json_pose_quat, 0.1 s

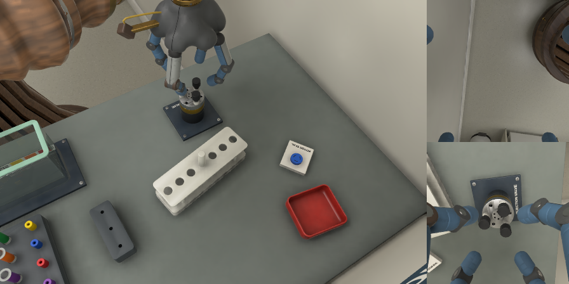R 624 -122 159, 0 0 -100, 31 95 0, 73, tips 0 -46 179, 46 0 179, 0 46 179, -46 0 179. L 467 357 110, 0 -1 -100, 0 -100 1, 195, tips 0 110 179, 110 0 179, 0 -110 179, -110 0 179. Base. Camera 688 -596 688, -1 50 -86, 100 6 2
{"right": {"position": [0.624, -0.122, 0.159], "rotation": [0.001, -0.155, -0.988, 0.002], "gripper": 0.073, "thumb": [0.000, -0.046, 0.179], "index": [0.046, 0.000, 0.179], "middle": [0.000, 0.046, 0.179], "ring": [-0.046, 0.000, 0.179]}, "left": {"position": [0.467, 0.357, 0.110], "rotation": [0.003, 1.000, 0.000, 0.000], "gripper": 0.195, "thumb": [0.000, 0.110, 0.179], "index": [0.110, 0.000, 0.179], "middle": [0.000, -0.110, 0.179], "ring": [-0.110, 0.000, 0.179]}, "base": [0.000, 0.000, 0.000]}

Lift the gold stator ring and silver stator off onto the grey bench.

{"right": {"position": [0.624, -0.122, 0.157], "rotation": [0.001, -0.152, -0.988, 0.002]}, "left": {"position": [0.468, 0.357, 0.109], "rotation": [0.002, 1.000, 0.000, 0.000]}}
